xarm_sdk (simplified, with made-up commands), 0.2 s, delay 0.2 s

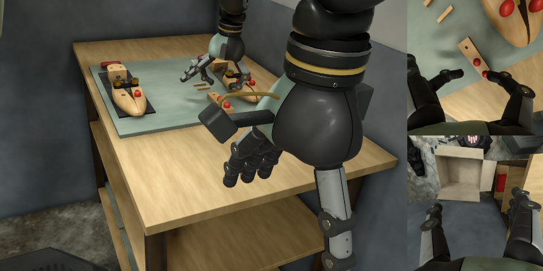R 376 -569 219, 0 0 -100, 0 100 0, 126, tips 0 -75 145, 23 74 147, 0 74 147, -23 74 147. L 610 17 70, -4 5 -100, 77 -63 -7, 40, tips 0 30 129, 23 -102 129, 0 -28 131, -23 -100 131. Base. Camera 181 -767 467, 38 76 -53, 91 -41 6
right.set_servo_cartesian([375.6, -569.5, 218.7, 179.9, -0.2, -180.0])
right.set_gripper_position(850)
right.move_thumb(0.0, -75.3, 145.1)
right.move_index(23.0, 73.6, 146.7)
right.move_middle(0.0, 73.7, 146.7)
right.move_ring(-23.0, 73.7, 146.7)
left.set_servo_cartesian([609.9, 17.2, 70.3, -176.3, -0.7, 50.8])
left.set_gripper_position(266)
left.move_thumb(0.0, 29.6, 129.0)
left.move_index(23.0, -102.2, 129.3)
left.move_middle(0.0, -27.6, 130.6)
left.move_ring(-23.0, -100.2, 131.4)
base.move(0.0, 0.0, 0.0)

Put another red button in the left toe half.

right.set_servo_cartesian([375.1, -568.8, 219.5, 179.9, -0.1, -180.0])
left.set_servo_cartesian([611.6, 17.5, 68.4, -176.5, -0.9, 50.7])
left.set_gripper_position(269)
left.move_thumb(0.0, 30.3, 129.5)
left.move_index(23.0, -102.3, 129.2)
left.move_middle(0.0, -27.7, 130.6)
left.move_ring(-23.0, -102.6, 129.1)
base.move(0.0, 0.1, 0.0)
